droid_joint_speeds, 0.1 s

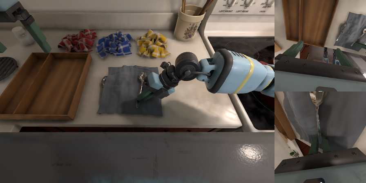R joints 92 40 -87 115 -87 53 -119, 393 -21 935, -10 63 -77, 10 -76 -64, 13. L joints 119 57 -69 111 -74 115 -122, 415 298 1164, -1 1 -100, 0 -100 -1, 110. Torso joints 458. Base. Head 0 57. Camera 151 0 1361, 54 0 -84, 0 -100 0

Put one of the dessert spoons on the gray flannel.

[0.10, 0.21, 0.12, 0.10, 0.22, 0.13, -0.12, 0.88, 0.00, -0.01, 0.00, 0.01, 0.01, 0.00, 0.01, 0.00, 0.000, 0.000, 0.000, 0.00, 0.00, 0.00]
